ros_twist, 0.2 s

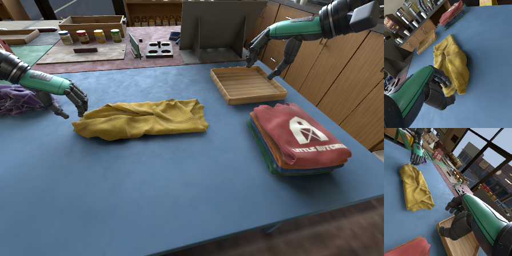R 589 -234 195, 18 19 -97, 65 72 26, 46, tips 15 17 125, 21 77 126, 4 77 126, -13 77 122, -28 79 109. L 619 306 48, 0 -7 -100, -15 99 -7, 27, tips 15 -26 124, 21 -68 125, 4 -68 125, -13 -69 121, -28 -71 109. Base. Head -6 30. Camera 206 -10 377, 70 -9 -71, -10 -99 3

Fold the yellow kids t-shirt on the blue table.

right_twist: {linear: {x: 0.000, y: 0.000, z: 0.000}, angular: {x: 0.00, y: 0.00, z: 0.00}}
right_gripper: {position: 0.045}
right_thumb: {thumb_x: 0.000, thumb_y: 0.000, thumb_z: 0.000}
right_index: {index_x: 0.000, index_y: 0.000, index_z: 0.000}
right_middle: {middle_x: 0.000, middle_y: 0.000, middle_z: 0.000}
right_ring: {ring_x: 0.000, ring_y: 0.000, ring_z: 0.000}
right_little: {little_x: 0.000, little_y: 0.000, little_z: 0.000}
left_twist: {linear: {x: -0.008, y: 0.024, z: 0.085}, angular: {x: 0.00, y: 0.00, z: 0.35}}
left_gripper: {position: 0.037}
left_thumb: {thumb_x: 0.000, thumb_y: 0.013, thumb_z: 0.000}
left_index: {index_x: 0.000, index_y: -0.016, index_z: 0.000}
left_middle: {middle_x: 0.000, middle_y: -0.016, middle_z: 0.000}
left_ring: {ring_x: 0.000, ring_y: -0.014, ring_z: 0.000}
left_little: {little_x: -0.001, little_y: -0.014, little_z: 0.000}
cmd_vel: {linear: {x: 0.000, y: 0.000}, angular: {z: 0.00}}
head: {pan: 0.00, tilt: 0.00}
